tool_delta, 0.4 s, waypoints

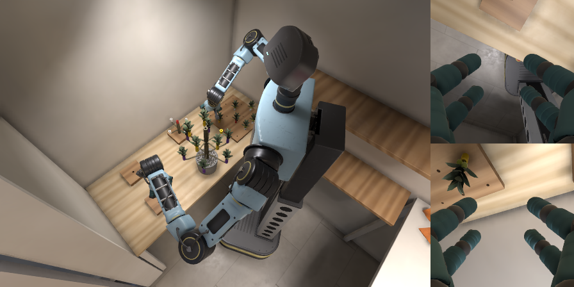R -21 1020 913, -14 91 40, -94 0 -34, 46, tips 19 -31 131, 19 31 131, -19 31 131, -19 -31 131. L -217 956 395, 0 100 0, 31 0 95, 39, tips 19 28 131, 19 -28 131, -19 -28 131, -19 28 131. Base. Camera 1201, 1 83 56, 100 -1 0

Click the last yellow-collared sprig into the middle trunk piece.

R500514544494499488501t500500500i500500501m500499500r500500500 L500499500500500500501t500500500i500500501m500500501r500500500 B500500500
